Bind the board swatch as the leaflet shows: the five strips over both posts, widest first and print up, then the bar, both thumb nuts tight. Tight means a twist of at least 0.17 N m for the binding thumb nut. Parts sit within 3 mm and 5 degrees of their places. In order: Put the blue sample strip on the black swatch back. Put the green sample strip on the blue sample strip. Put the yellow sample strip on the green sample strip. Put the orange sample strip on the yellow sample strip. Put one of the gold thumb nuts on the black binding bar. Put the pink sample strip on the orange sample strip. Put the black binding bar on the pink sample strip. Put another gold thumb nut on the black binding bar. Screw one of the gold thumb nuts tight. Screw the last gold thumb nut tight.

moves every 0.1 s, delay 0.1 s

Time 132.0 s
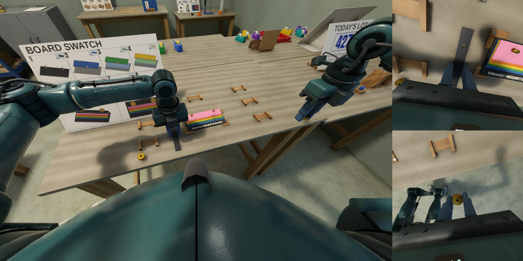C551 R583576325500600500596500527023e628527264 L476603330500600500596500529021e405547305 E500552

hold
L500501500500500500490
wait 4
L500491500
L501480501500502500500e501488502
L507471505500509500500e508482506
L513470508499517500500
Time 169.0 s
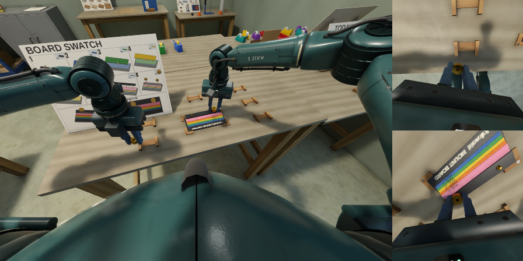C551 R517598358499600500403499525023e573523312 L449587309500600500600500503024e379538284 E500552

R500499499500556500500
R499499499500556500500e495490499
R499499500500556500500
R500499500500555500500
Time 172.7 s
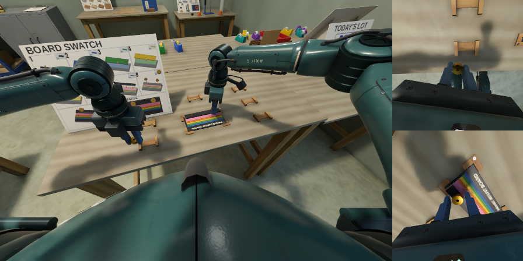C551 R516598358500600500495500400033e574528312 L449587309500600500600500503024e379538284 E500552

hold
R500500500500500500480
hold
hold
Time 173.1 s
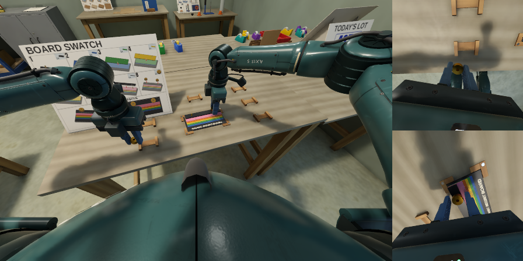C551 R516598358500600500510500400032e574528312 L449587309500600500600500503024e379538284 E500552

hold
R500500500500501500500
R500500500500515500500
R500500500500534500500
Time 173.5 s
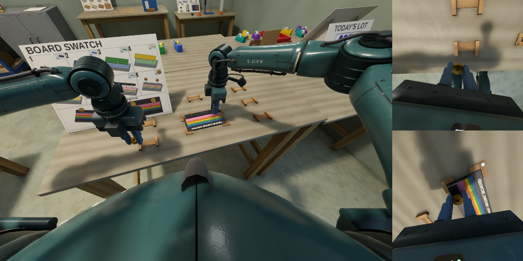C551 R516598358500600500509500400023e574528312 L449587309500600500600500503024e379538284 E500552

R500500500500545500500e498495500
R500500500500548500500
R500500500500549500500
R500500500500548500500
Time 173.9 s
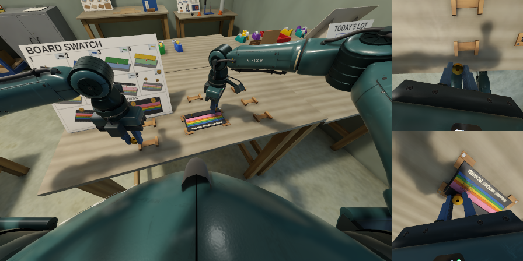C551 R516598358500600500452500412023e574526312 L449587309500600500600500503024e379538284 E500552

R500500500500548500500
R500500500500548500500e498492499
R500500500500548500500
R500500501500548500500
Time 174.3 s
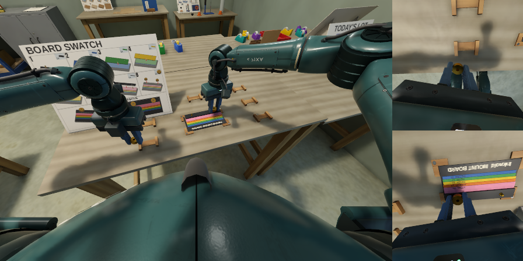C551 R516598357500600500406500466023e573524312 L449587309500600500600500503024e379538284 E500552

R500500500500540500500
R501500500500529500500
R501500500500522500500
R500500501500521500500
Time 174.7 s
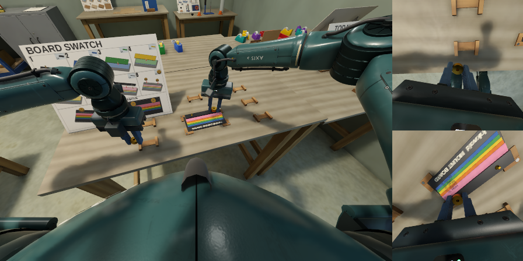C551 R516598357500600500403500523023e573523312 L449587309500600500600500503024e379538284 E500552

R500500501500520500500
R501500500500520500500
R501500500500516500500
R501500500500511500500
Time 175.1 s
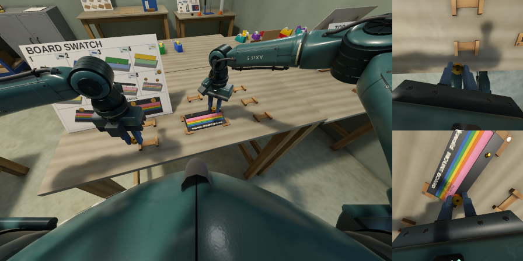C551 R516598358499600500414500551023e572522312 L449587309500600500600500503024e379538284 E500552

R501500500500508499500
R500500500500507499500
R500500500500507500500
R500500500500508500500
